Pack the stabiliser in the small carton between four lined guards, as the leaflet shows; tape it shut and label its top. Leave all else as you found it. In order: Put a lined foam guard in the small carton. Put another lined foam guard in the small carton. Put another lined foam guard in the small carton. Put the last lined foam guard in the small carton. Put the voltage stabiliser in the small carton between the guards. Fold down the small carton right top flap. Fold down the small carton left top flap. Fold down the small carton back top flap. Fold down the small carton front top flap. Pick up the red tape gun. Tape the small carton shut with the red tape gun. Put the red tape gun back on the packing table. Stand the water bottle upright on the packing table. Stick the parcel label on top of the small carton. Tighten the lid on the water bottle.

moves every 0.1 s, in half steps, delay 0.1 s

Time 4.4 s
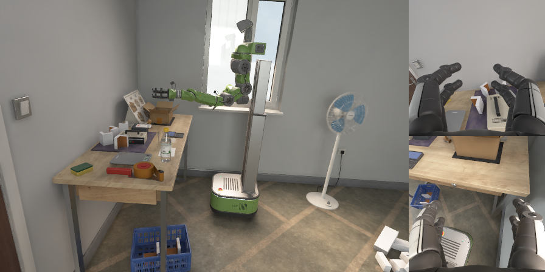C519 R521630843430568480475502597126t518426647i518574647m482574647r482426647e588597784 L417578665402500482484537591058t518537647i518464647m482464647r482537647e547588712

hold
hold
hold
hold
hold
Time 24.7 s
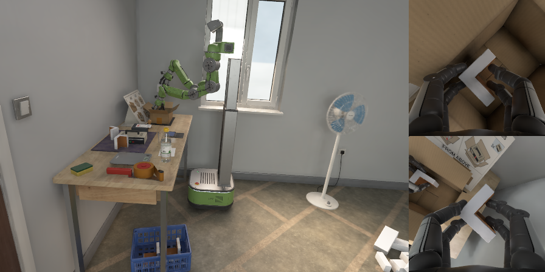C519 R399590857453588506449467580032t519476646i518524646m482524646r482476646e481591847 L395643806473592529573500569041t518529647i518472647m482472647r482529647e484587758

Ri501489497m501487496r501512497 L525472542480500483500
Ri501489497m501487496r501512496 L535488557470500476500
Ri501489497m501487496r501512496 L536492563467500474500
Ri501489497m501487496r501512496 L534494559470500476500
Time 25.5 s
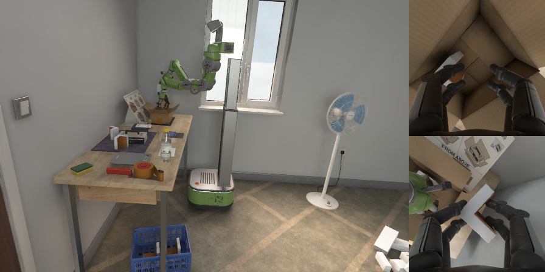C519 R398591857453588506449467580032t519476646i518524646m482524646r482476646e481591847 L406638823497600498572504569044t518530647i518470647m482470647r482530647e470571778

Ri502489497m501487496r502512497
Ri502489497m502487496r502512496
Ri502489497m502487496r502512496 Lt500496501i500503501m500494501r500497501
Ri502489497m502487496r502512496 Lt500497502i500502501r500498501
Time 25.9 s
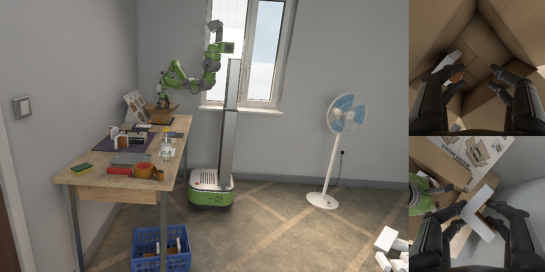C519 R399590857453588506449467580032t519476646i518524646m482524646r482476646e481591847 L407638823498600497573504568044t518530647i518470647m482470647r482530647e470570779

Ri502489497m502487496r502512497 Lt500497502i500502501m500494501r500498501
Ri502489497m502487496r502512497 Lt500495501i500503501m500494501r500497501
Ri502489497m502487496r502512497 Lt500493499i500503500m500494500r500497500
Ri502489497m502487496r502512496 Lt500493499i500504500m500494500r500496500
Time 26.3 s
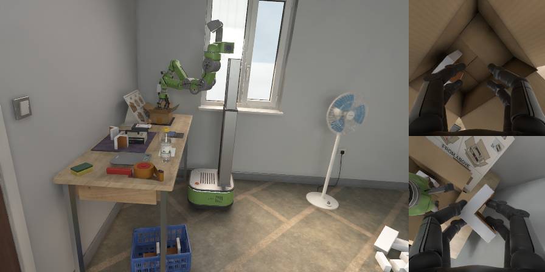C519 R399590857453588506449467580032t519476646i518524646m482524646r482476646e481591847 L407638824498600497573504568038t518526649i518472648m482463648r482528648e470570779

Ri502489497m502487496r502512496 Lt500493499i500504500m500494500r500496500
Ri502489497m502487496r502512496 Lt500494499i500504500m500494500r500496500
Ri502489497m502487496r502512497 Lt500494499i500504500m500494500r500496500
Ri502489497m502487496r502512497 Lt500494499i500504499m500494499r500496499
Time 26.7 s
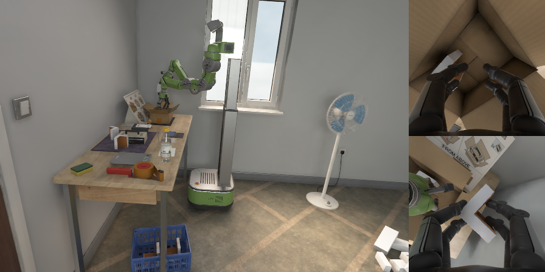C519 R399590857453588506449467580032t519476646i518524646m482524646r482476646e481591847 L407638824498600497573503568024t518517647i518477648m482456648r482523648e470570779

Ri502489497m502487496r502512497 Li500504499m500494499r500496499
Ri502489497m502487496r502512496 Lt500498500i500504500m500494500r500496500
Ri502489497m502487496r502512496 Li500504500m500494499r500496500
Ri502489497m502487496r502512496 L501508498i500504500m500494499r500496500
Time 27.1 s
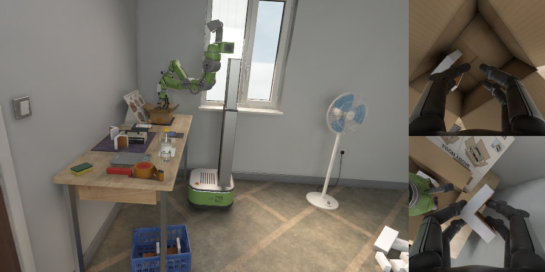C519 R399590857453588506449467580032t519476646i518524646m482524646r482476646e481591847 L407638824498600497573503568014t518511647i518481648m482449647r482519648e470570779

Ri502489497m502487496r502512497 L500530500498500503500i500505499m500494499r500495499
Ri502489497m502487496r502512497e497498501 L502554501i500505499r500495499e500528504
Ri502489497m502487496r502512497 L503568499m500497500
Ri502489497m502487496r502512496 L502566494499500502500m500497500
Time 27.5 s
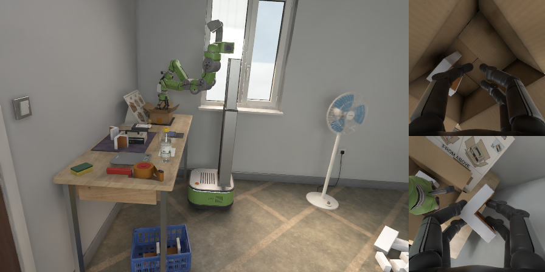C519 R399591857453588506449467580032t519476646i518524646m482524646r482476646e481591847 L406646824497600496573505568009t518511647i518487647m482442647r482513647e469575780

Ri502489497m502487496r502512496 L493548484497500505500
Ri502489497m502487496r502512496 L487532473496500507500
Ri502489497m502487496r502512497 L482516465495500508500
Ri502489497m502487496r502512497 L480508461494500510500
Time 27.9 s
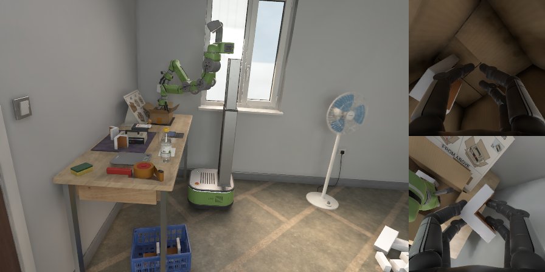C519 R399590857453588506449467580032t519476646i518524646m482524646r482476646e481591847 L404655821494600494573508568007t518511647i518488647m482440647r482512647e469577779

Ri502489497m502487496r502512497 L480506461492500509500
Ri502489497m502487496r502512496 L479504466493500507500
Ri502489497m502487496r502512496 L479500477497500505500
Ri502489497m502487496r502512496 L484500485
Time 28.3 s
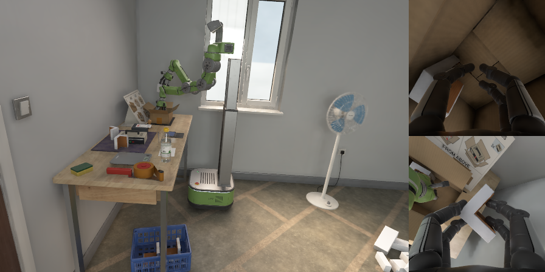C519 R399590857453588506449467580032t519476646i518524646m482524646r482476646e481591847 L400657813489599489572516568007t518511647i518488647m482440647r482512647e469579777

Ri502489497m502487496r502512497 L491498487499500502500
Ri502489497m502487496r502512497 L500498486m500499500
Ri502489497m502487496r502512497 L504498486
Ri502489497m502487495r502512496 L504500486
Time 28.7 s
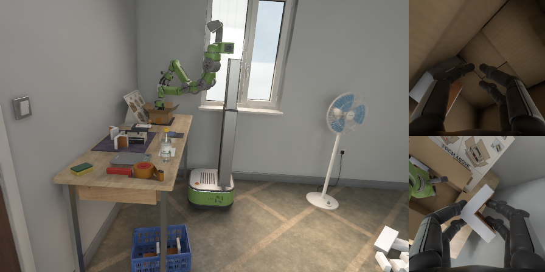C519 R399590857453588506449467580032t519476646i518524646m482524646r482476646e481591847 L397657811488598488572517568007t518511647i518488647m482440647r482512647e468579776

Ri502489497m502487495r502512496 L503498492
Ri502489497m502487496r502512496 L506494499
Ri502489497m502487496r502512497 L512484510501500498500
Ri502489497m502487496r502512497 L516466515502500497500
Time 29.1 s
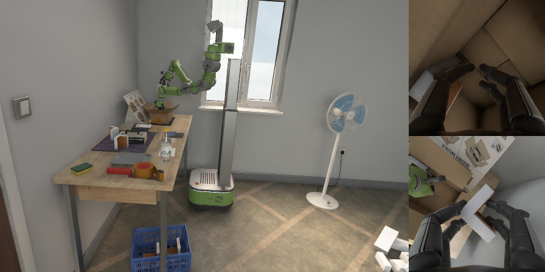C519 R399590857453588506449467580032t519476646i518524646m482524646r482476646e481591847 L398656810488599488572517568007t518511647i518488647m482439647r482512647e469579775

Ri502489497m502487496r502512497 L514438511505500496500
Ri502489497m502487496r502512497 L508416505506500494500
Ri502489497m502487496r502512496 L506406502506500494500
Ri502489497m502487496r502512496 L506404502505500492500
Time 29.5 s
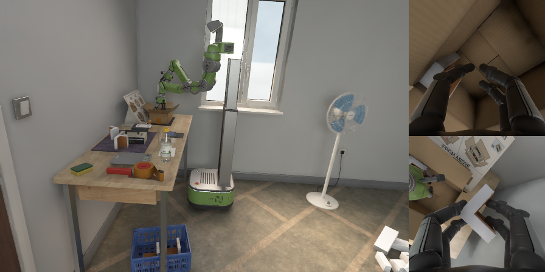C519 R399590857453588506449467580032t519476646i518524646m482524646r482476646e481591847 L400645812490599491572514568007t518511647i518488647m482439647r482512647e470576775

Ri502489497m502487496r502512496 L506404502505500492500
Ri502489497m502487496r502512497 L504414500505500492500e487460501
Ri502489497m502487496r502512497 L504434500e487470501
Ri502489497m502487496r502512497 L503456499502500497500e489478502
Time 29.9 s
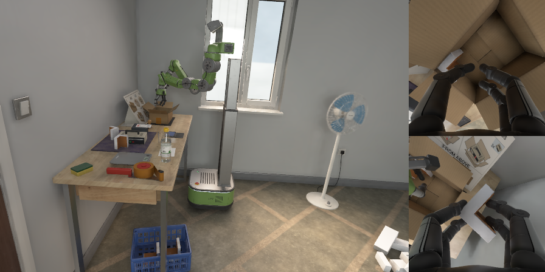C519 R399590857453588506449467580032t519476646i518524646m482524646r482476646e481591847 L401626813494600495573507568007t518511647i518488647m482439647r482512647e469568774

Ri502489497m502487496r502512497 L503478499e492488502
Ri502489497m502487496r502512496
Ri502489497m502487496r502512496
Ri502489497m502487496r502512496
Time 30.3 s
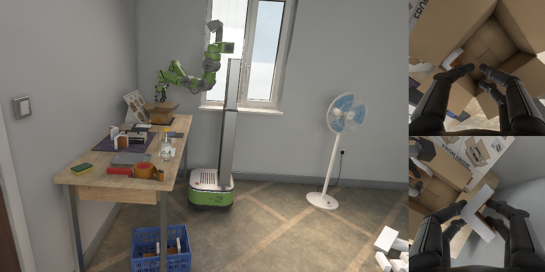C519 R399590857453588506449467580032t519476646i518524646m482524646r482476646e481591847 L401621813496600496573506568007t518511647i518488647m482439647r482512647e469565774

R504500490i502489497m502487496r502512497 L502496489500502500500t500513500i500488500m500537500r500512500
R505506473497498498500i502489497m502487496r502512497 L498490466499508502500t500518500i500482500m500531500r500518500
R509512449492494495500i502489497m502487496r502512497 L493486436495518504500t500521500i500478500m500519499r500522500
R512518425488492493500i502489497m502487496r502512497 L487480404493528507500t500515500i500483500m500500499r500517500
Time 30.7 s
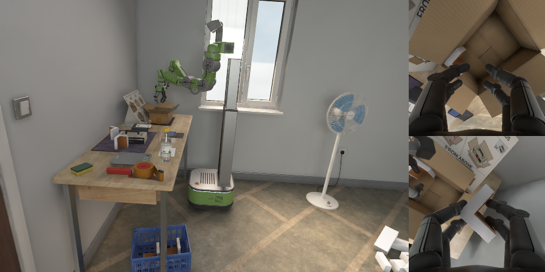C519 R399592853454589504448469580032t519476646i518524646m482524646r482476646e482591846 L400619809495600496576507565033t518525647i518476647m482467647r482524647e469566773

R517524406486490491500i502489497m502487496r502512496 L483476381489534510500
R522528393483490489500i502489497m502487496r502512496 L480476367487536509500
R526530388481488488500i502489497m502487496r502512496e510496488 L480480362486540508500e515532450
R528532388480488490500i502489497m502487496r502512497e529490480 L479482361483542508500
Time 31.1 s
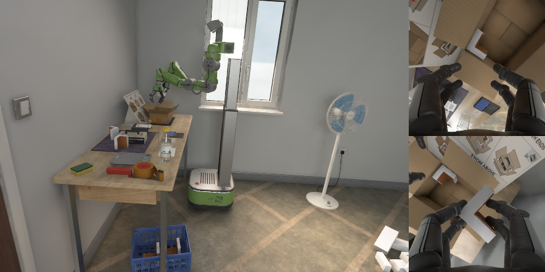C519 R403598830461592490440484578032t519476646i518524646m482524646r482476646e486590841 L395614780486599490590517540057t518537647i518463647m482464647r482537647e474572760

R528532392482488491500i502489497m502487496r502512497 L479486361482542510500
R528526404484490492500i502489497m502487496r502512497 L479486361480540509500e512530458
R523524418485492493500i502489497m502487496r502512497e503508492 L482494361481540507500e505538458
R515518439487494494500i502489497m502487496r502512496 L479490361481540507500
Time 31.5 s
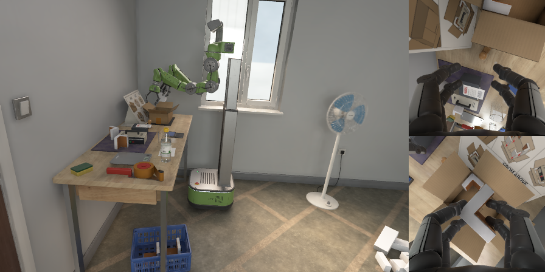C519 R408604811467592478435495575032t519476646i518524646m482524646r482476646e490590838 L391612754477596485596525513057t518537647i518463647m482464647r482537647e477576752

R508510460490494496500i502489497m502487496r502512496 L479492361479540508500
R505504482i502489497m502487496r502512496 L478494363477538507500
Ri502489497m502487496r502512497 L479494364475538506500
Ri502489497m502487496r502512497 L479494364475538506500
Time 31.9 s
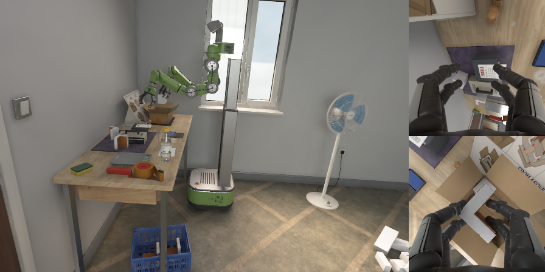C519 R410606803471592473432500573032t519476646i518524646m482524646r482476646e491591837 L385611722467592479593528477058t518537647i518463647m482463647r482537647e477583741

Ri502489497m502487496r502512497 L479498361475538506500
Ri502489497m502487495r502512496 L479500361473538505500
Ri502489497m502487495r502512496 L479502361473538505500
Ri502489497m502487496r502512496 L479504361473536505500
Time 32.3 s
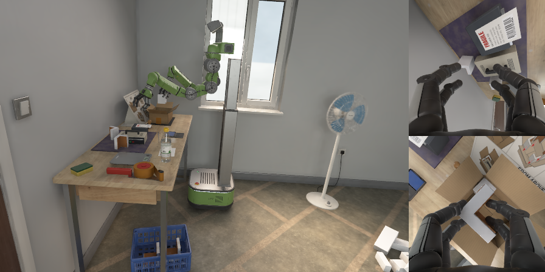C519 R410606804470591472432500573032t519476646i518524646m482524646r482476646e491591837 L381611696459588474584525451058t518537647i518463647m482463647r482537647e476584734

Ri502489497m502487496r502512497 L480508367472532503500
Ri502489497m502487496r502512497 L481510377472530503500
Ri502489497m502487496r502512497 L482510394476528504500
Ri502489497m502487496r502512497 L489506420482520503500
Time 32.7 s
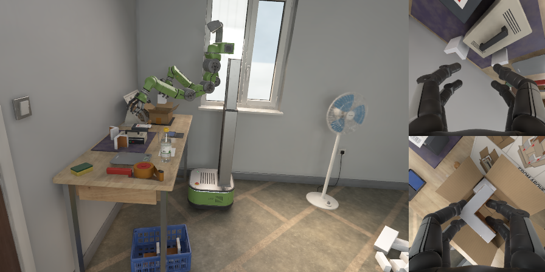C519 R410606803470591472432500573032t519476646i518524646m482524646r482476646e491591837 L376613668451582470569515429058t518537647i518463647m482463647r482537647e473584723

Ri502489497m502487496r502512496 L494504449487512501500
Ri502489497m502487496r502512496 L497500479493506503500
Ri502489497m502487496r502512496 L499498497
Ri502489497m502487496r502512497
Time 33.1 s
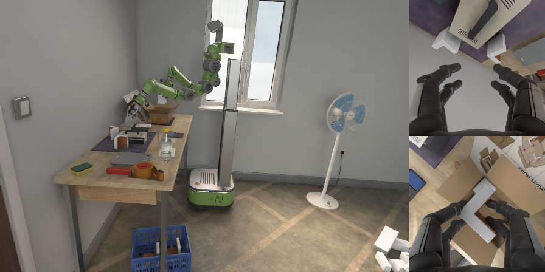C519 R410606803470591472432500573032t519476646i518524646m482524646r482476646e491591837 L374614658447579468562511423058t518537647i518463647m482463647r482537647e471584718

Ri502489497m502487496r502512497
Ri502489497m502487496r502512497
Ri502489497m502487496r502512497
R502500504i502489497m502487496r502512496 L501498506
Ri502489497m502487496r502512496
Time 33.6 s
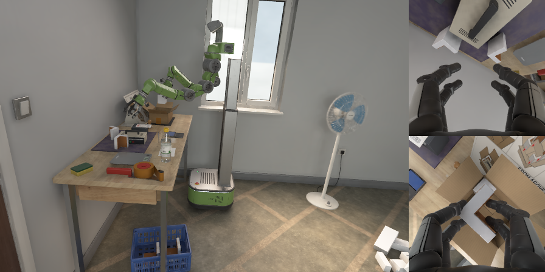C519 R409606804470591473432500573032t519476646i518524646m482524646r482476646e491591837 L374614659447579468563511423058t518537647i518463647m482463647r482537647e471584718

Ri502489497m502487496r502512496
Ri502489497m502487496r502512497
R503498502i502489497m502487496r502512497
R502500501i502489497m502487496r502512497e504494500 Le501486503
R496516495i502489497m502487496r502512497
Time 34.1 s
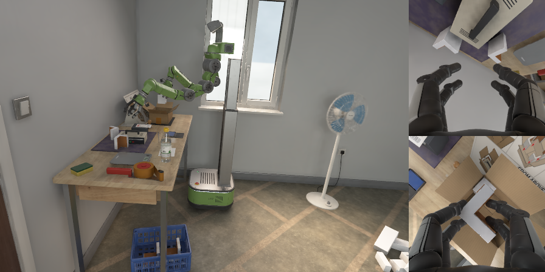C519 R410606804470591472432500573032t519476646i518524646m482524646r482476646e491591837 L374614659447579468563511423058t518537647i518463647m482463647r482537647e471584718

R487538487i502489497m502487496r502512496
R480568480i502489497m502487496r502512496
R476584478i502489497m502487496r502512496
R482596484i502489497m502487496r502512497
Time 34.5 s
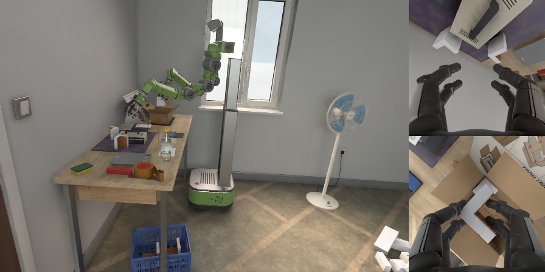C519 R407614801471592473432500573032t519476646i518524646m482524646r482476646e491593837 L374614659447579468563511423058t518537647i518463647m482463647r482537647e472582718

R493598493i502489497m502487496r502512497
R502594501i502489497m502487496r502512497
R505586503i502489497m502487496r502512497
R505570503i502489497m502487496r502512496 L503496502
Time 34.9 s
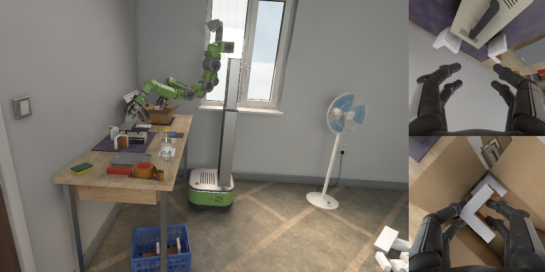C519 R404634798471592473432501573032t519476646i518524646m482524646r482476646e494598837 L374614659447579468563511423058t518537647i518463647m482463647r482537647e472582718

R502552504i502489497m502487496r502512496
R501540503499502502500i502489497m502487496r502512496
R502534501i502489497m502487496r502512497
R503522502i502489497m502487496r502512497
